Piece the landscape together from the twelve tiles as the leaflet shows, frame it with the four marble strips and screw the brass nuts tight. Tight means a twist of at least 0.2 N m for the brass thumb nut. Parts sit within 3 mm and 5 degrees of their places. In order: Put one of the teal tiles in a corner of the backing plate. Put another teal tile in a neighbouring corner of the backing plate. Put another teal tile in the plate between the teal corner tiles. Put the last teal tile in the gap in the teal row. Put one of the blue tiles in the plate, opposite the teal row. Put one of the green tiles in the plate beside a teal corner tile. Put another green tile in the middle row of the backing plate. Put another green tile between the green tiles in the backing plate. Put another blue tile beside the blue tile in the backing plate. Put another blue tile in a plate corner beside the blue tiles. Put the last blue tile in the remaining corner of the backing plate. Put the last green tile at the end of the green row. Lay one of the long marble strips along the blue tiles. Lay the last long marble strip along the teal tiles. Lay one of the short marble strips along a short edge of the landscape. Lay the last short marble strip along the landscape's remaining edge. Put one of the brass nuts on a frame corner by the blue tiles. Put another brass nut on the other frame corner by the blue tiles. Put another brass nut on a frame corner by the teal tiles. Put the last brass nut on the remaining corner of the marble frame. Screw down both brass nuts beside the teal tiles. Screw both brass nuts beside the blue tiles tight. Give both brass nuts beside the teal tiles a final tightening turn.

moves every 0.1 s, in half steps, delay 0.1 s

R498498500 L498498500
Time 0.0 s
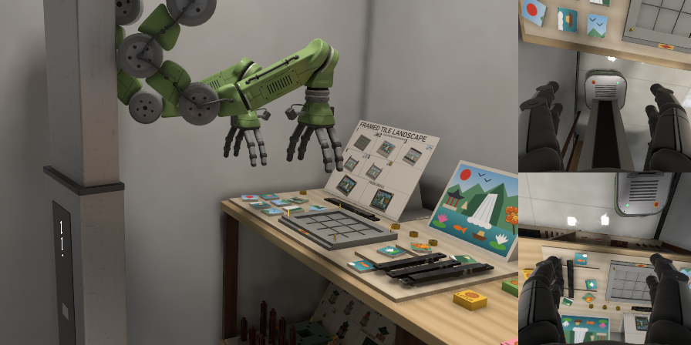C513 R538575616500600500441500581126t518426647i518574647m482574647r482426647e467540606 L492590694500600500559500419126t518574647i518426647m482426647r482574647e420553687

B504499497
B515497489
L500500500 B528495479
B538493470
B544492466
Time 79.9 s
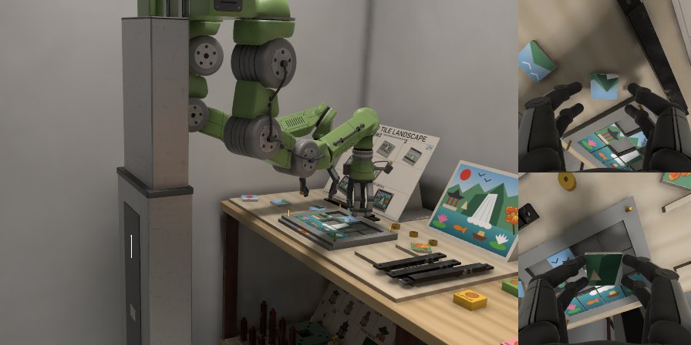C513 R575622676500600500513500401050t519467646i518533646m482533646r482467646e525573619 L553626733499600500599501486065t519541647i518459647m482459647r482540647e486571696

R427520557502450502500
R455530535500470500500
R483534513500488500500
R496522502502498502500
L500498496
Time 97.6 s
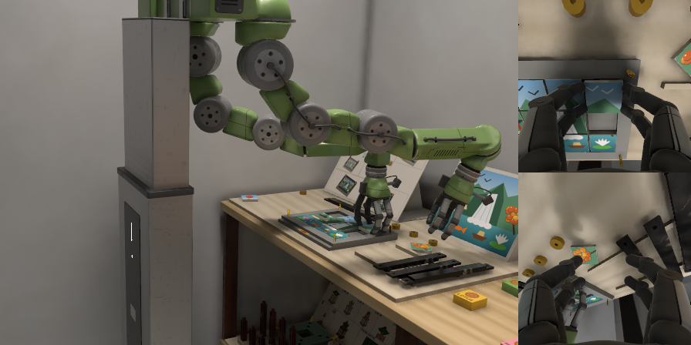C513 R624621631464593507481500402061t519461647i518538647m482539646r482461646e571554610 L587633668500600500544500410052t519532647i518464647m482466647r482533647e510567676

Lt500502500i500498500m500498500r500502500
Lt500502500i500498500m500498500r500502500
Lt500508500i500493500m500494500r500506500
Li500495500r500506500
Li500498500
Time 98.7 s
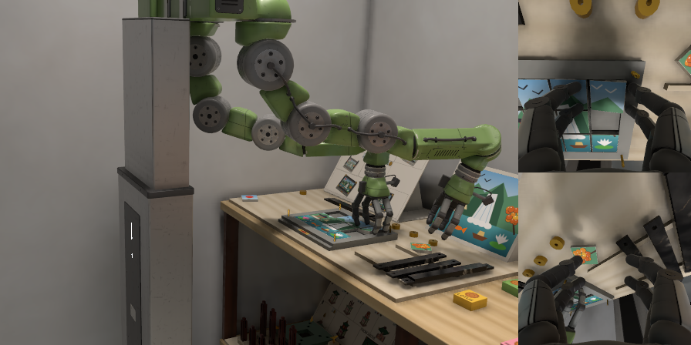C513 R624621631464593507481500402061t519461647i518538647m482539646r482461646e571554610 L586633671500600500546500411066t519541647i518459647m482459647r482541647e509568677

L489478517
L491460509500494500500
L476450522500468502500
L457452541500438502500
L439470558500420500500
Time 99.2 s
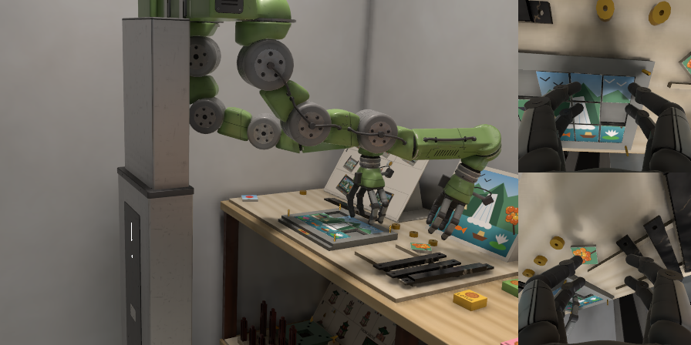C513 R624621631464593507481500402061t519461647i518538647m482539646r482461646e571554610 L583626676500600500555500416066t519541647i518459647m482459647r482541647e505567680

L433490563500410502500
L431498565500406502500
L433500565500406502500
L431502565500406502500
L431502565502404504500
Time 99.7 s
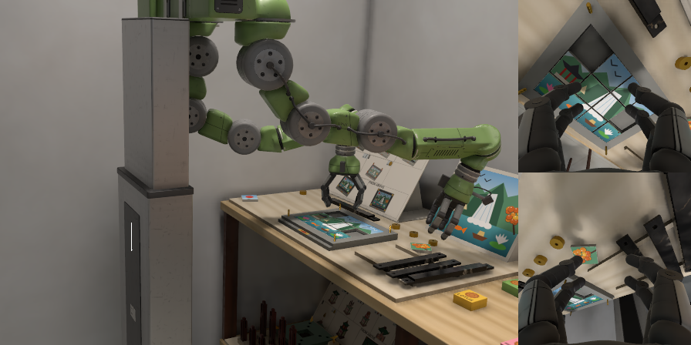C513 R623621632464593507481500402061t519461647i518538647m482539646r482461646e571554610 L566622692501600499598499481066t519541647i518459647m482459647r482541647e490573685

L431500565502406504500
L433500565500406502500
L431502565500406502500
L431502565500406502500
L431500565500406502500
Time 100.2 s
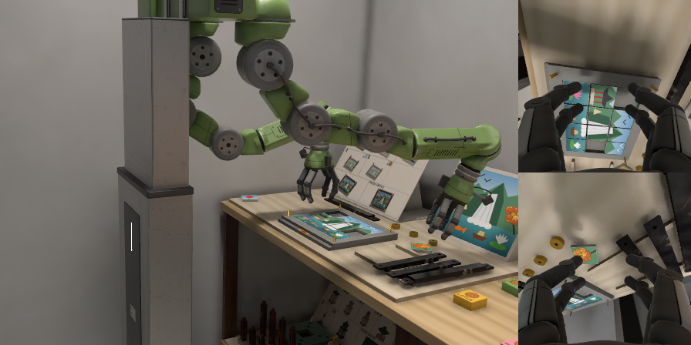C513 R623621631464593507481500402061t519461647i518538647m482539646r482461646e571554610 L548622709501600499577500563066t519541647i518459647m482459647r482541647e476578687

L431500565502404504500
L433502565502404504500
L433502565500406502500
L433502565500408502500
L433502563502410502500
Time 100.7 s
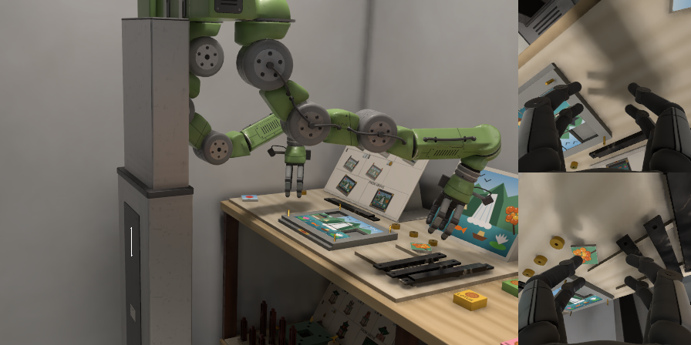C513 R623621631464593507481500402061t519461647i518538647m482539646r482461646e571554610 L531622726501600499501501600066t519541647i518459647m482459647r482541647e467582688

L435500559502412502500
L437500557500414502500
L439500558500416502500
L441500558500418502500
L439500558502418502500
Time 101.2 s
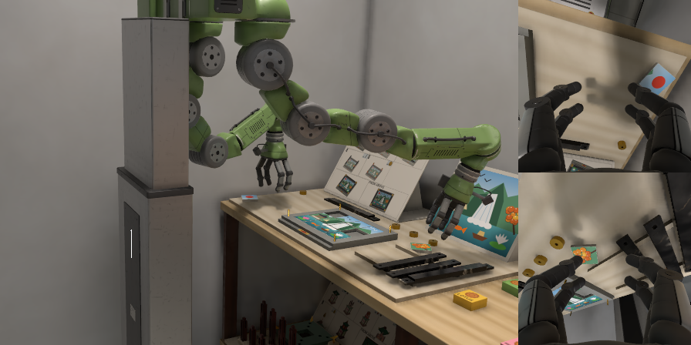C513 R623621631464593507481500402061t519461647i518538647m482539646r482461646e571554610 L514622742501600499429501570066t519541647i518459647m482459647r482541647e464585689

L437500557502416502500
L439502558502416502500
L444506552500422502500
L459514537500444500500
L474520522502470500500
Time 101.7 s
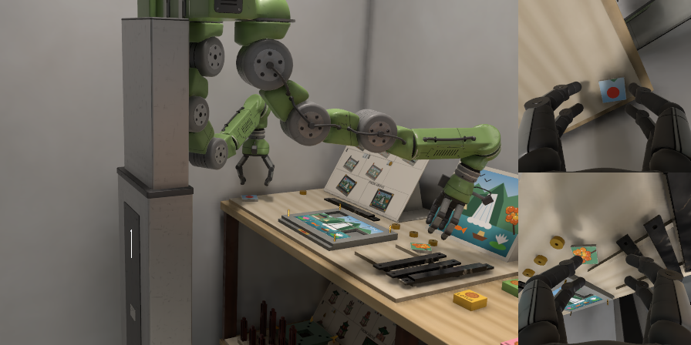C513 R623621632464593507481500402061t519461647i518538647m482539646r482461646e571554610 L499623757500600499400500501066t519541647i518459647m482459647r482541647e464587694

L489514509502488502500
hold
hold
L498498498
hold
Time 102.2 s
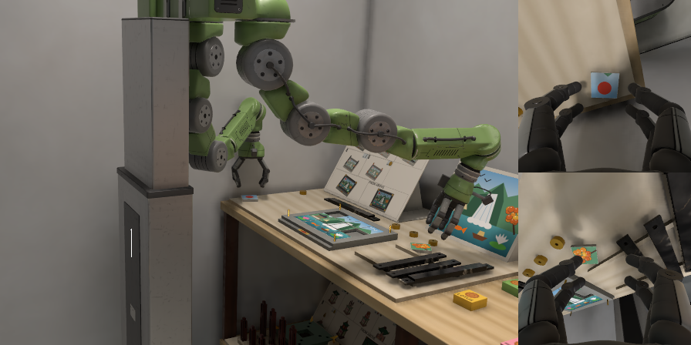C513 R623621632464593507481500402061t519461647i518538647m482539646r482461646e571554610 L496626760499600500401499486066t519541647i518459647m482459647r482541647e464590695

hold
L498500498
hold
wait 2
L498516498500500498500
L500534496e497514492
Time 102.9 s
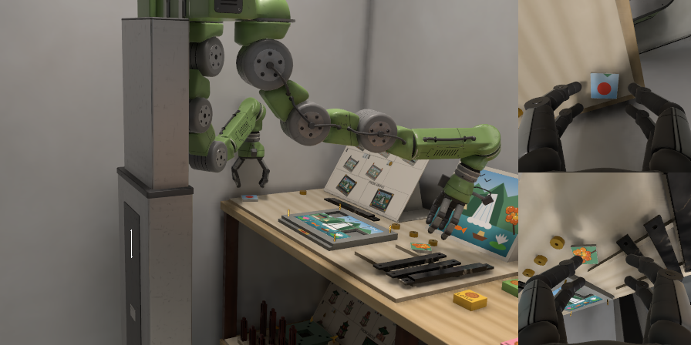C513 R623621632464593507481500402061t519461647i518538647m482539646r482461646e571554610 L496626760500600500401500487066t519541647i518459647m482459647r482541647e464590695

L500544498
L498546498
L498536498
L498524498
L498512500
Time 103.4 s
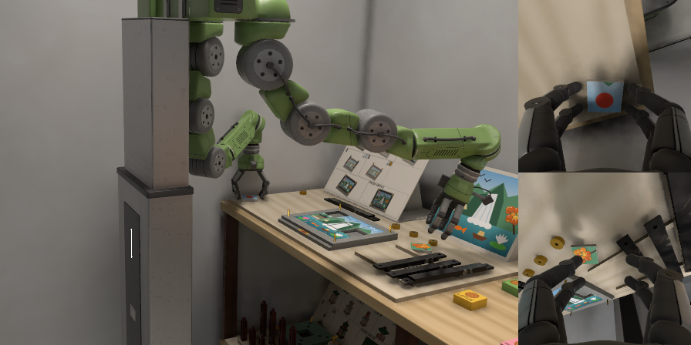C513 R623621632464593507481500402061t519461647i518538647m482539646r482461646e571554610 L496637759500600499401500487066t519541647i518459647m482459647r482541647e463594692

hold
hold
hold
L498502500500502500500t500497500i500503500m500503500r500497500
Lt500492500i500508500m500508500r500492500
Lt500488500i500512500m500512500r500488500
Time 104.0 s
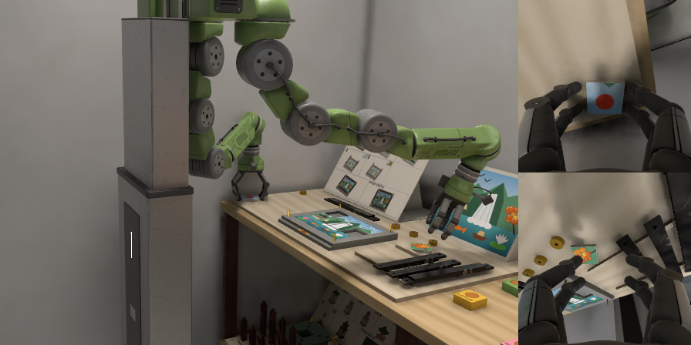C513 R623621631464593507481500402061t519461647i518538647m482539646r482461646e571554610 L496638759500600500401500487064t519539647i518459647m482460647r482541647e463594692

Lt500495500i500512500m500511500r500488500
Lt500498500i500505500m500501500r500495500
L498504498500500500500t500496499i500503499m500503499
Lt500491498i500508498m500509498r500492498
Lt500488497i500513497m500515497r500487497
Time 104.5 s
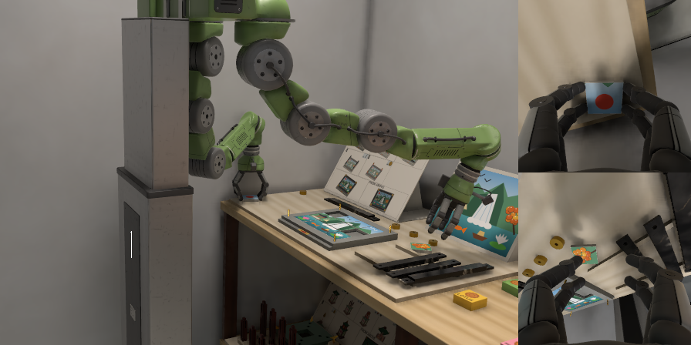C513 R623621631464593507481500402061t519461647i518538647m482539646r482461646e571554610 L496638759500600501401500487052t519533647i518465647m482466647r482534647e463594692

L498498498i500515497m500515497r500486497
L496480498
L500458496
L515434485500508500500
L534424473500518500500
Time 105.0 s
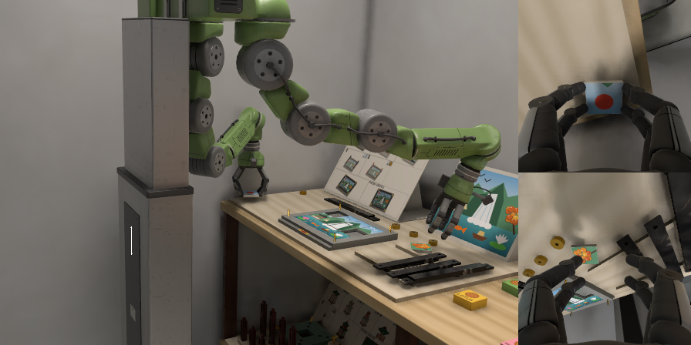C513 R623621632464593507481500402061t519461647i518538647m482539646r482461646e571554610 L496632759500600500401500488050t519531647i518465646m482467646r482533646e463593692

L558444456500528500500
L572472445498536500500
L579490440498540500500
L581496440500540500500
L581498440500542500500
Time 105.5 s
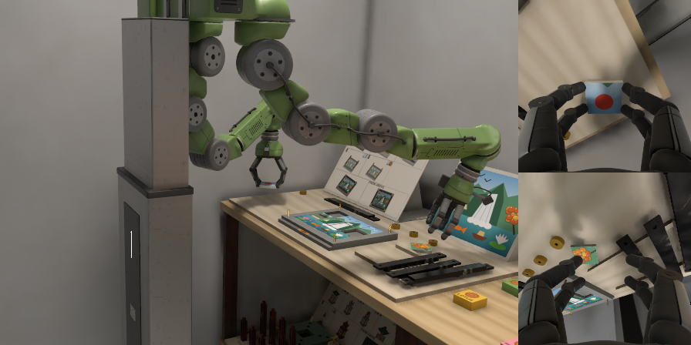C513 R623621632464593507481500402061t519461647i518538647m482539646r482461646e571554610 L514622746500600501402500517050t519531647i518465646m482467646r482533646e466587692

L583498438498544498500
L587498434498544498500
L592498429498546498500
L594498429498546498500
L596498429500548498500
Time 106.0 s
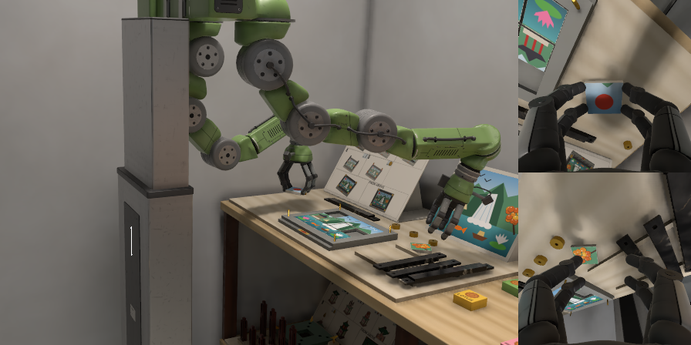C513 R623621632464593507481500402061t519461647i518538647m482539646r482461646e571554610 L537622729499600500417499555050t519531647i518465646m482467646r482533646e474587692

L596498429500548498500
L594500429498546498500
L587508434498544498500
L577518442498540498500
L547528463498524498500
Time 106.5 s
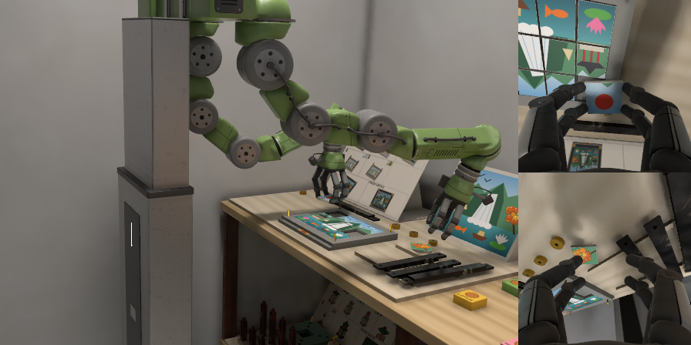C513 R624621631464593507481500402061t519461647i518538647m482539646r482461646e571554610 L562624711499600500446499584050t519531647i518465646m482467646r482533646e490585691

L517532485500510496500
L500522498500502496500
Le494470500
hold
hold
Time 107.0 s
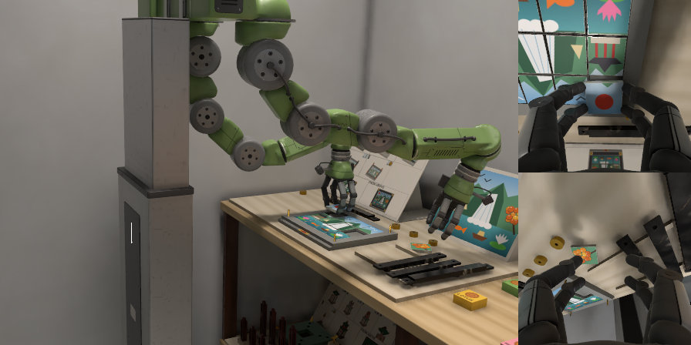C513 R623621631464593507481500402061t519461647i518538647m482539646r482461646e571554610 L566630707500600500453500588050t519531647i518465646m482467646r482533646e493586690

hold
hold
L496512506500504500500
L491524509500508500500
L491518507
L496504504
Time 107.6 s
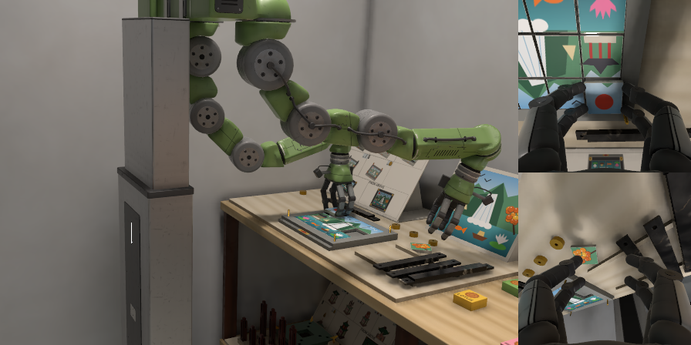C513 R624621631464593507481500402061t519461647i518538647m482539646r482461646e571554610 L566633709500600500456500590050t519531647i518465646m482467646r482533646e493587690

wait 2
Rt500498500i500503500m500502500r500498500 Lt500492499i500511499m500511498r500490499
Lt500497500i500504500m500504500r500497500
Ri500502500m500502500 Lt500501500i500499500m500499500r500501500
Lt500501500i500499500m500499500r500501500
Lt500502500i500498500m500498500r500502500
Lt500502500i500498500m500498500r500502500
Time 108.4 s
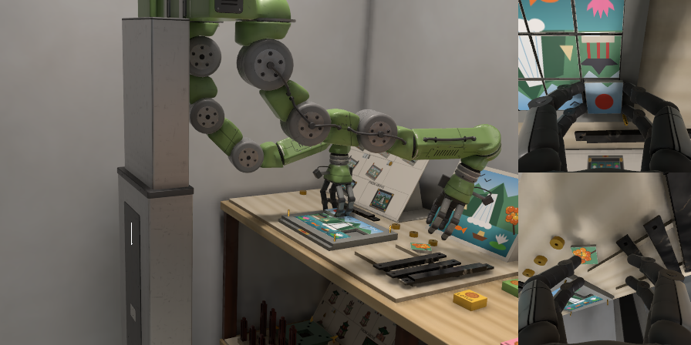C513 R623621631464593507481500402065t519459647i518541647m482540646r482460646e571554610 L566633709500600500456500590054t519533647i518464647m482465647r482535646e492587690

Lt500506500i500495500m500495500r500505500
Lt500507500i500495500m500495500r500505500
Li500497500m500496500
hold
L498500498
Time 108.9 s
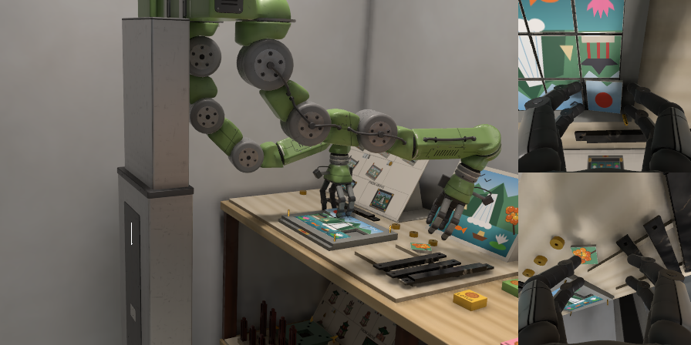C513 R624621631464593507481500402065t519459647i518541647m482541646r482460646e571554610 L566633709500600500456500590066t519540647i518459647m482460647r482540646e492587690

L503500490500498500500t499500500r500501500
L508498481500494500500m500499500
L510498475
R496498504 L510496475
R485498519 L507480485
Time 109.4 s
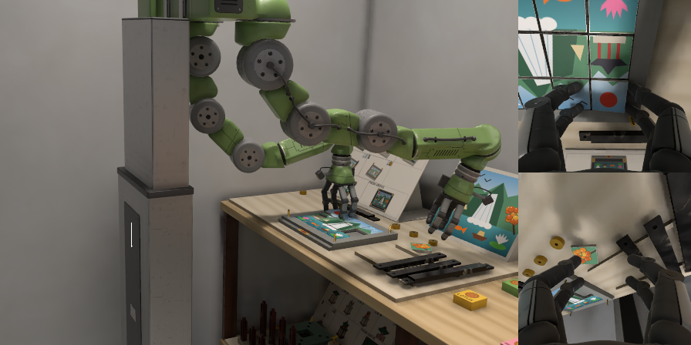C513 R623621631464593507481500402065t519459647i518541647m482541646r482460646e571554610 L567633705500600500453500588066t518541647i518459647m482459647r482541646e493587689

R469498538 L502462500500504500500
R458500553 L496450532498524500500
R455504559 L495450564498546500500
R464512545 L495466590500564500500
R480518525 L496484602500574500500
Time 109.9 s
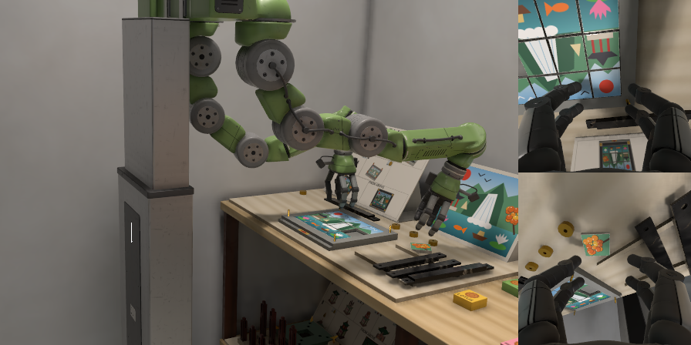C513 R616621642464593507481500402065t519459647i518541647m482541646r482460646e565558614 L568624710500600500469500595066t518541647i518459647m482459647r482541646e496583692

R491514509 L498494608500580500500
L498494608502582500500
L496494610502582498500
L496494610502582498500
L496494608502580498500
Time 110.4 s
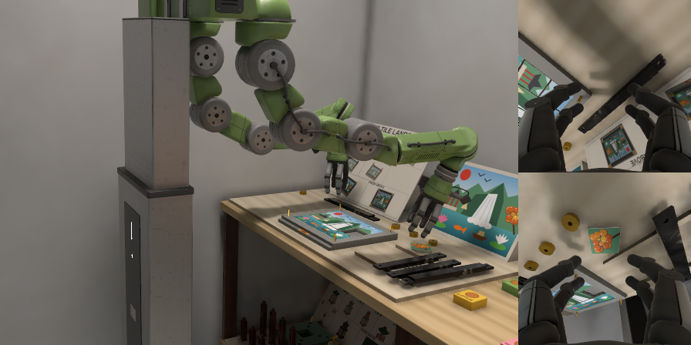C513 R614624645464593507481500402065t519459647i518541647m482541646r482460646e563560615 L568622738500600499540501592066t518541647i518459647m482459647r482541646e501575704

L496496602502576498500
L498496582502562498500
L498496558502544498500
L498496530502524500500
hold
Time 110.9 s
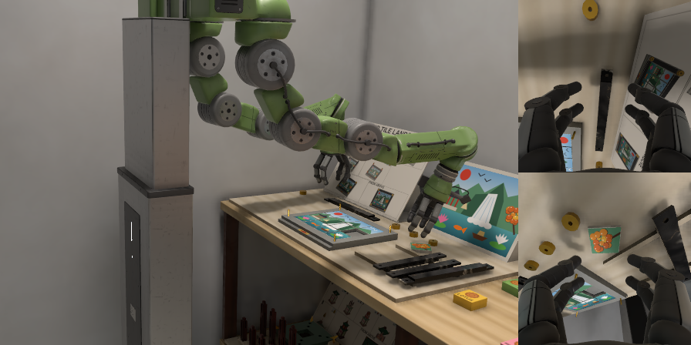C513 R614624645464593507481500402065t519459647i518541647m482541646r482460646e563560615 L567621762500600499585501552066t518541647i518459647m482459647r482541646e505567717

L498498498
hold
hold
R498498500
R498508500
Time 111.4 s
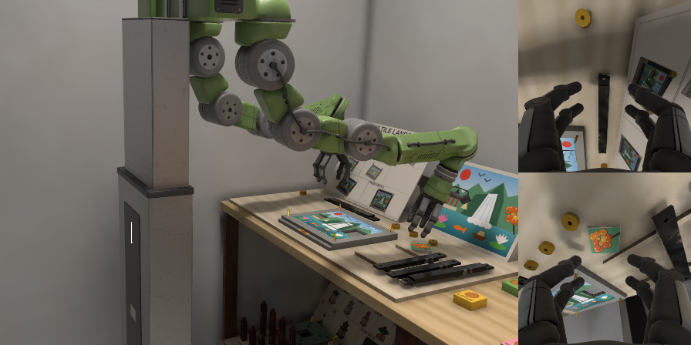C513 R614624645464593507481500402065t519459647i518541647m482541646r482460646e563560615 L567621764500600500587500549066t518541647i518459647m482459647r482541646e506566718

R498524498
R496538498
R496544498500500500500
R496542498
R498532498
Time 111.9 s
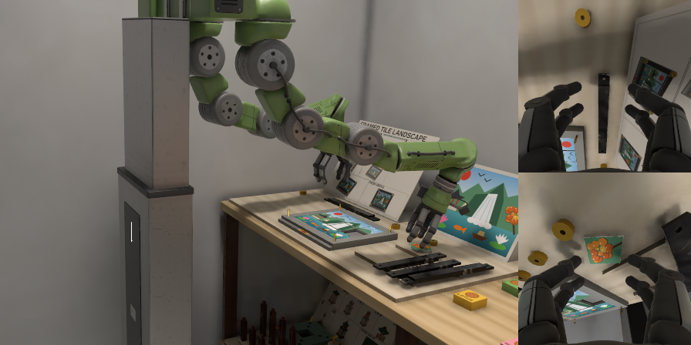C513 R614633645463593507481500402065t519459647i518541647m482541646r482460646e564563615 L567621764500600500587500549066t518541647i518459647m482459647r482541646e506566718

R498518500
hold
R496502498
hold
hold
Rt500505500i500494500m500495500r500505500
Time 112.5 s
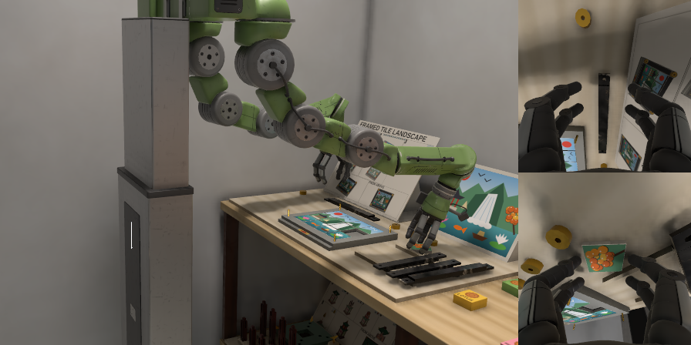C513 R614636645464593507481500402066t519459647i518541646m482541646r482460646e565565616 L567621764500600500587500549066t518541647i518459647m482459647r482541646e506566718

Ri500490500
Rt500505500m500495500r500505500
Rt500505500i500495500m500495500r500505500
Rt500505500i500495500m500495500r500505500
Rt500505500
hold
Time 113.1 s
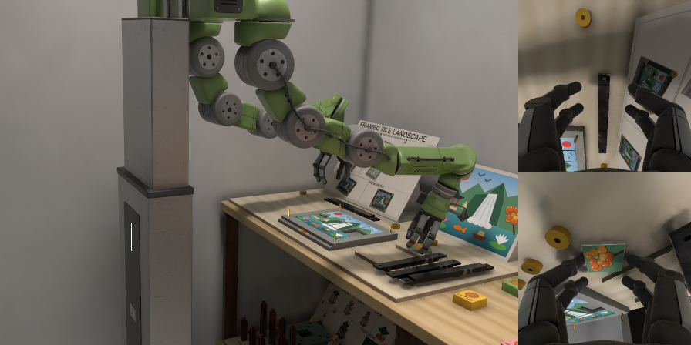C513 R614636645464593507481500402059t518465647i518540646m482533646r482467646e565565616 L567621764500600500587500549066t518541647i518459647m482459647r482541646e506566718

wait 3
Rt500501500i500499500m500499500r500501500
Rt500505499i500493500m500494499r500506499
Rt500509498i500488499m500489498r500511498
Rt500511498i500484498m500487497r500513497
R498502500500490502500t500506499i500488499m500493499r500507499
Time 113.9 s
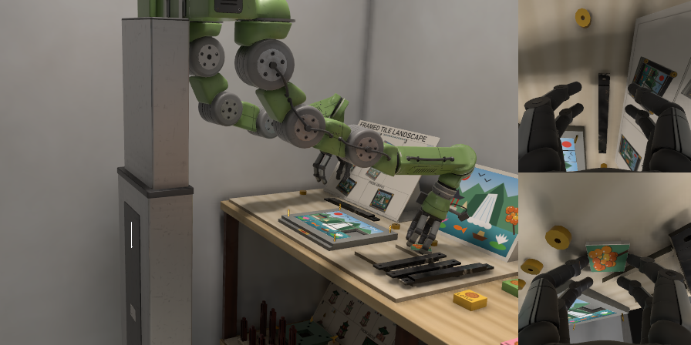C513 R614636645464593507481500402051t518472646i518539646m482524645r482476645e564565616 L567621764500600500587500549066t518541647i518459647m482459647r482541646e506566718

R498502504500474502500t500502500i500492500m500502501r500498501
R500502504502464500500t500499500i500497500m500508502r500491502
R498502504502462500500m500508502r500492502
R498502504502470500500
hold
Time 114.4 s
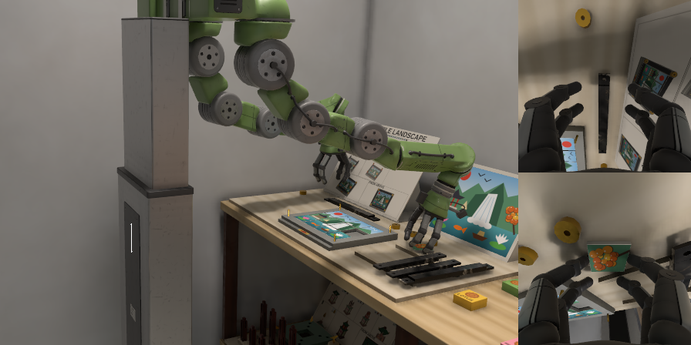C513 R614636645463593497505499400053t518471646i518540646m482527646r482473646e567560619 L567621764500600500587500549066t518541647i518459647m482459647r482541646e506566718

hold
hold
R498498498500500500500
hold
hold
hold
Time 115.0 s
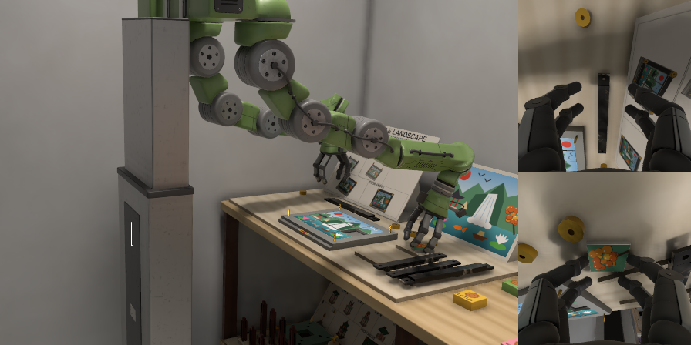C513 R614636646463593496508499400052t518471646i518539646m482528647r482472647e568559620 L568621764500600500587500549066t518541647i518459647m482459647r482541646e506566718

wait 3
Ri500497500
hold
Ri500498500
Ri500499500
Rt500499500i500501500
Rm500502500r500498500
Rt500498500i500502500m500503500r500497500
Rt500497500i500503500m500503500r500497500
Rt500494500i500506500m500506500r500494500
Rt500491500i500511500m500511500r500489500
Ri500511500
Ri500509500
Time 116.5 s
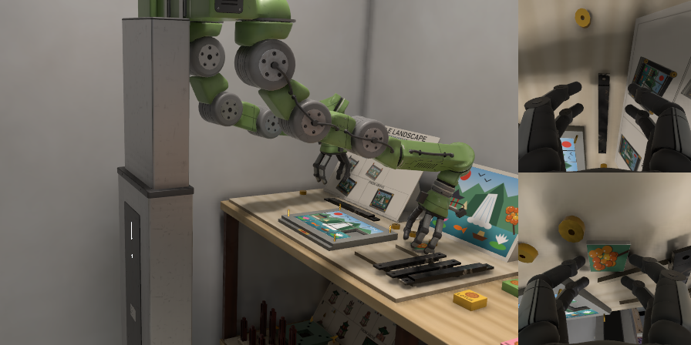C513 R614636646463593496508499400065t518464646i518545647m482535647r482465647e568560620 L567621764500600500587500549066t518541647i518459647m482459647r482541646e506566718

R496496498i500504500
R496480498502498500500i500499500
R498462498502498496500i500496500
R502456498502502480500i500494500
R504460494501506464500i500494500
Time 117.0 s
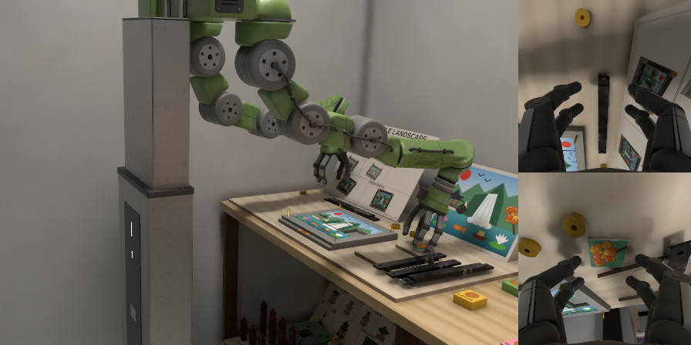C513 R615632646464593497509500400075t518460646i518551647m482541647r482459647e566559619 L568621764500600500587500549066t518541647i518459647m482459647r482541646e506566718

R505466492501508456500i500495500
R506478494503508458500i500495500
R506492496503506466500i500495500
R504500498499504482500
Ri500498500
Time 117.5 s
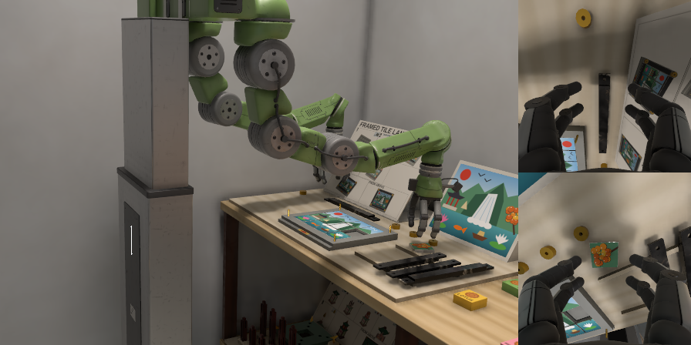C513 R617626645498600500503500400067t518460646i518543647m482541647r482459647e548571614 L567621764500600500587500549066t518541647i518459647m482459647r482541646e506566718

hold
hold
hold
hold
R498498498
